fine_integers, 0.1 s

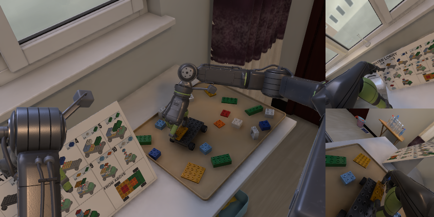R 513 -217 49, -1 0 -100, 0 100 0, 30, tips 16 17 108, 16 78 108, 6 45 63, -10 43 56, -22 42 51. L 532 248 366, 0 0 -100, -100 0 0, 96, tips 15 12 123, 21 -106 124, 4 -106 125, -13 -107 122, -28 -104 102. Base. Camera 116 385 835, 45 -59 -67, -84 -53 -9
51251,-21737,4892,-45,-31281,-23,2981,1555,1684,10762,1578,7840,10782,649,4490,6273,-1002,4330,5578,-2200,4217,5067,53249,24850,36570,22209,-22194,-16,9600,1509,1200,12308,2108,-10564,12424,400,-10618,12530,-1252,-10691,12153,-2812,-10436,10222,0,0,0

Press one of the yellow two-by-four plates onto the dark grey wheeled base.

51193,-21982,4732,161,-31290,41,1422,1655,3033,10412,1778,6390,10332,649,4492,6264,-1013,4353,5565,-2127,4138,5134,53292,24854,36541,22212,-22198,-8,9600,1509,1200,12309,2108,-10564,12424,400,-10618,12530,-1252,-10691,12153,-2812,-10436,10222,16,-5,2
